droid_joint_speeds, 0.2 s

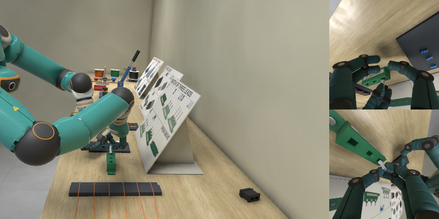R joints 63 32 -42 92 78 -75 -88, 479 31 63, -5 60 -80, -79 47 40, 0, tips 0 -7 145, 12 9 146, -12 3 145. L joints 61 46 -55 121 52 -86 -51, 421 76 28, 23 -18 -96, 64 77 1, 14, tips 0 16 130, 12 -15 131, -12 -15 130. Torso joints 451. Base. Camera 421 -1020 435, 21 95 -22, 98 -19 9

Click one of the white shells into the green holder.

[0.00, -0.01, 0.01, -0.02, 0.03, -0.01, -0.01, 1.00, 0.000, 0.000, 0.000, 0.000, 0.000, 0.000, 0.000, 0.000, 0.000, 0.00, 0.00, 0.00, 0.00, 0.00, 0.00, 0.00, 0.89, 0.000, 0.000, 0.000, 0.000, 0.000, 0.000, 0.000, 0.000, 0.000, 0.000, 0.000, 0.000, 0.00]
